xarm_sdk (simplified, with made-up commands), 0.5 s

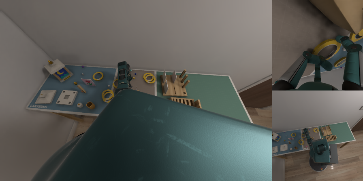R 324 -474 1, 42 12 -90, 87 23 44, 90, tips 0 28 104, 57 33 154, -57 33 154. Base. Head -72 61. Camera 50 -62 740, 15 -46 -88, -95 -31 0
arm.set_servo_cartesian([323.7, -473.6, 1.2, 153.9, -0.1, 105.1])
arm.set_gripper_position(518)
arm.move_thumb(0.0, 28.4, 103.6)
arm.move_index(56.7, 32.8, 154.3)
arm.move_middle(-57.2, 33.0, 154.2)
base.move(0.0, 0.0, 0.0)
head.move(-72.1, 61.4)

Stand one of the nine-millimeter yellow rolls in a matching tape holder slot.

arm.set_servo_cartesian([322.5, -474.7, 18.9, 151.1, -0.3, 105.3])
arm.set_gripper_position(432)
arm.move_thumb(0.0, 29.4, 105.4)
arm.move_index(39.9, 23.1, 155.2)
arm.move_middle(-39.6, 23.3, 155.2)
base.move(0.1, 0.0, 0.0)
